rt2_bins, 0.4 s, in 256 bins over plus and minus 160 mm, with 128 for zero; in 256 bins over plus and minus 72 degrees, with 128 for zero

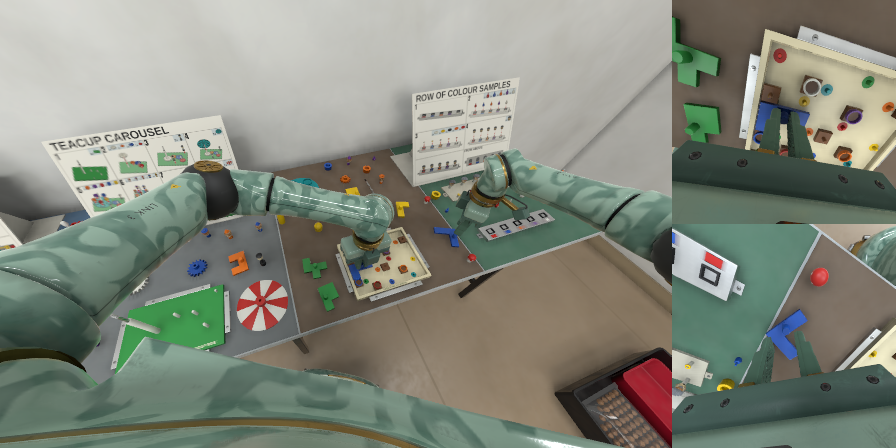R 577 -271 57, 1 0 -100, -94 34 -1, 28. L 420 -2 31, 0 1 -100, 51 -86 -1, 11. Base. Camera 132 14 584, 59 11 -80, 19 -98 0

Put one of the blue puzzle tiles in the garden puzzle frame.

0 125 127 113 127 129 128 190 128 128 128 128 128 128 255 128 128 128
